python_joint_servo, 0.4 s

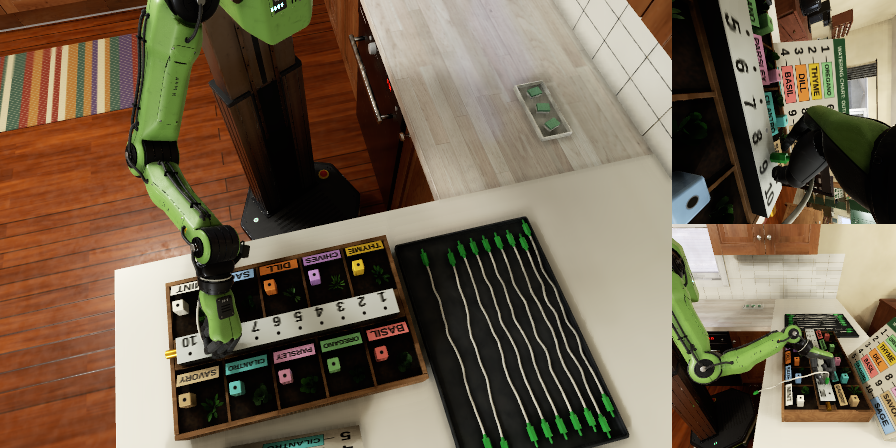R joints 8 39 95 -67 -3, 516 -507 1041, -4 -65 -76, 100 -6 0, 16, tips 15 26 124, 15 69 126, 7 44 68, -10 40 63. Torso joints 876. Base. Camera 811 -391 1934, -35 25 -90, 62 79 -2
arm.servo_j([0.140, 0.683, 1.664, -1.161, -0.053])
arm.gripper.move(0.016)
arm.move_thumb(0.015, 0.026, 0.124)
arm.move_index(0.015, 0.069, 0.126)
arm.move_middle(0.007, 0.044, 0.068)
arm.move_ring(-0.010, 0.040, 0.063)
torso.move(0.876)
base.move(0.000, 0.000, 0.000)

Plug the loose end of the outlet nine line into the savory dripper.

arm.servo_j([0.143, 0.681, 1.679, -1.178, -0.056])
arm.gripper.move(0.015)
arm.move_middle(0.007, 0.044, 0.074)
arm.move_ring(-0.010, 0.041, 0.066)
